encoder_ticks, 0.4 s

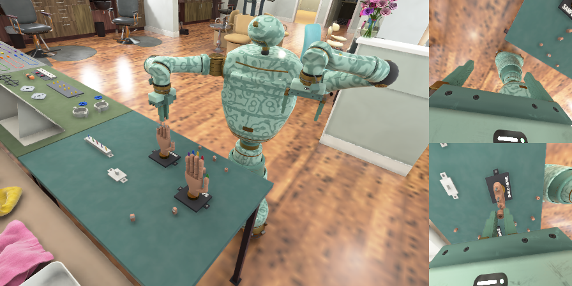R joints 98 54 -76 98 141 -132 17, 490 -305 228, 0 0 -100, -97 25 0, 15. L joints 139 50 -102 112 164 -122 104, 391 223 343, 0 1 -100, 0 -100 -1, 110. Torso joints 333. Base. Camera 1255 195 749, -77 -26 -58, -37 93 7
3160,2665,1188,3163,3653,545,2245,15,3624,2611,882,3328,3911,661,3234,110,333,0,0,2048

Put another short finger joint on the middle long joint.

3143,2669,1194,3168,3636,557,2236,12,3624,2611,882,3328,3911,661,3234,110,333,0,0,2048
